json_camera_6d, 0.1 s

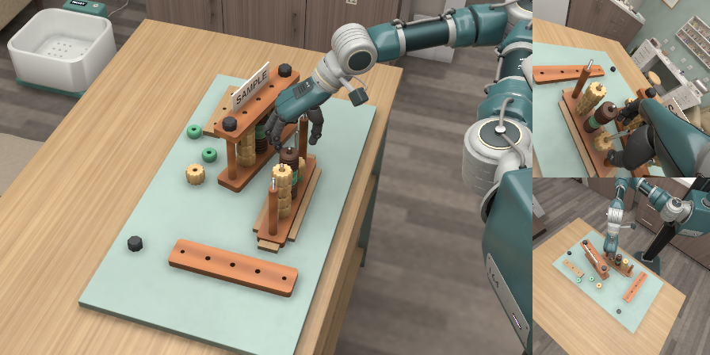R 58 -70 1350, 0 69 72, -98 14 -14, 52, tips 15 13 124, 24 80 125, 6 81 126, -10 40 66, -21 39 59. Base. Camera 1064, 0 -69 -72
{"arm": {"position": [0.058, -0.070, 1.350], "rotation": [0.198, 0.709, -0.676, -0.980, 0.141, -0.138], "gripper": 0.052, "thumb": [0.015, 0.013, 0.124], "index": [0.024, 0.080, 0.125], "middle": [0.006, 0.081, 0.126], "ring": [-0.010, 0.040, 0.066], "little": [-0.021, 0.039, 0.059]}, "base": [0.000, 0.000, 0.000]}

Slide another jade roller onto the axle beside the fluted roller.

{"arm": {"position": [0.057, -0.080, 1.340], "rotation": [0.198, 0.710, -0.676, -0.980, 0.141, -0.138], "gripper": 0.052, "thumb": [0.014, 0.013, 0.124], "index": [0.024, 0.079, 0.125], "middle": [0.006, 0.081, 0.126], "ring": [-0.010, 0.040, 0.066], "little": [-0.021, 0.039, 0.060]}, "base": [0.000, 0.000, 0.000]}
